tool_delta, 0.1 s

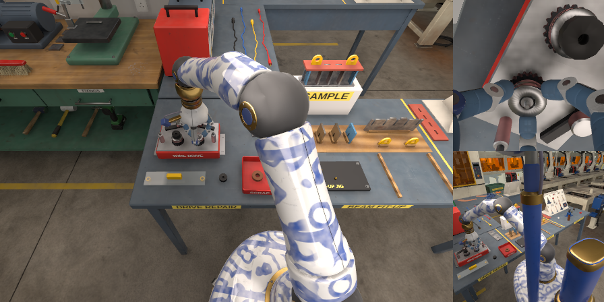R -99 585 494, 0 100 0, -1 0 100, 30, tips 0 -24 145, 20 10 145, -21 11 145. Base. Camera 1522, 0 80 59, 100 0 0

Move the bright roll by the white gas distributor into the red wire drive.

R500500501500500500503t500498500i501501500m499501501
